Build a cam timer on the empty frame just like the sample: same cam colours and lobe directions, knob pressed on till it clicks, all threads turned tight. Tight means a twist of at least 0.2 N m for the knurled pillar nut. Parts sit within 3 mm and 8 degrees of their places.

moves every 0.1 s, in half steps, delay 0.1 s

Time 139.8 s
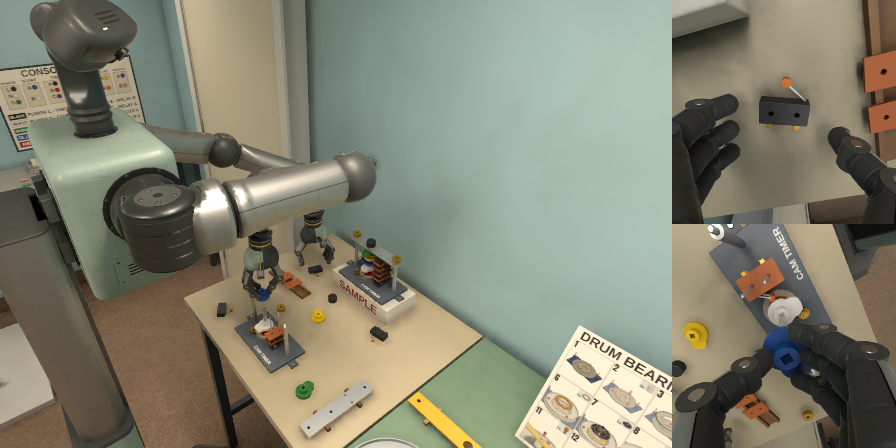C532 R448690473495600499402495479019t500483645i523512645m500519647r477512645e504587433 L480722548500600500406500466073t500546645i523456646m500455647r477455646e415615536

R500508497500500503500
R500510497
R499508499500500500500t500508498m500490497r500499500
R499504499
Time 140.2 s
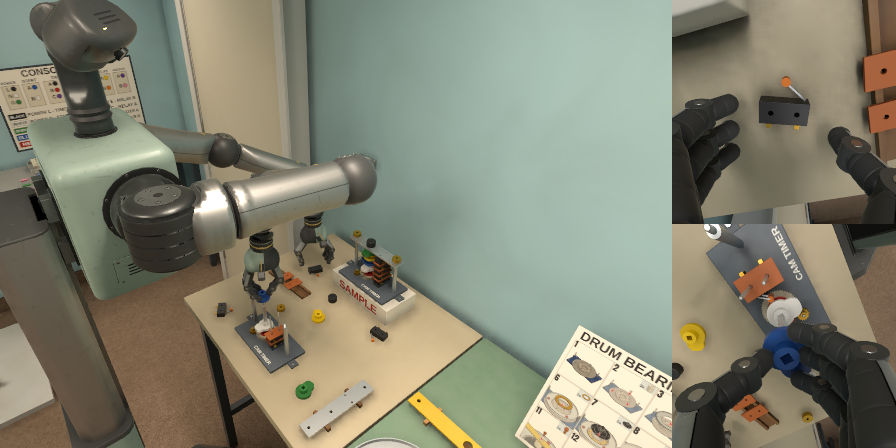C532 R448692473494600499402494479019t500483645i523512645m500519647r477512645e504589433 L480722548500600500406500466073t500546645i523456646m500455647r477455646e415615536

hold
hold
hold
Rt500507498m500491498
Rt500506498
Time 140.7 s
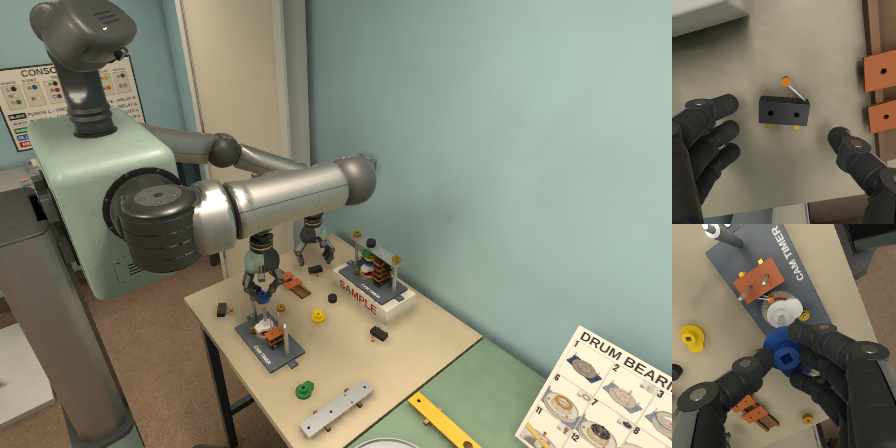C532 R448693473494600499402494479018t500483645i523512645m500519647r477511645e504589433 L480722548500600500406500466073t500546645i523456646m500455647r477455646e415615536

Rr500501500
R500500497t500505498m500492497
Rt500504498i500501500
hold
Rt500505498m500492498
